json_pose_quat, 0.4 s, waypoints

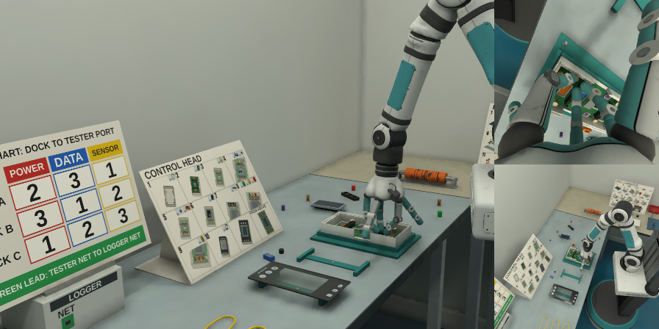R 377 -128 57, 3 7 -100, 83 -55 -1, 14, tips 0 -14 147, 110 -36 131, 9 12 147, -9 13 149, -110 -36 132. Base. Camera 214 1349 616, 34 -91 -25, -94 -34 -3
{"arm": {"position": [0.377, -0.128, 0.057], "rotation": [0.022, -0.881, -0.472, -0.028], "gripper": 0.014, "thumb": [0.000, -0.014, 0.147], "index": [0.110, -0.036, 0.131], "middle": [0.009, 0.012, 0.147], "ring": [-0.009, 0.013, 0.149], "little": [-0.110, -0.036, 0.132]}, "base": [0.000, 0.000, 0.000]}

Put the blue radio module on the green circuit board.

{"arm": {"position": [0.502, -0.056, 0.072], "rotation": [0.012, -0.877, -0.480, -0.017], "gripper": 0.049, "thumb": [0.000, -0.033, 0.147], "index": [0.113, -0.036, 0.129], "middle": [0.018, 0.025, 0.147], "ring": [-0.019, 0.026, 0.147], "little": [-0.113, -0.037, 0.130]}}
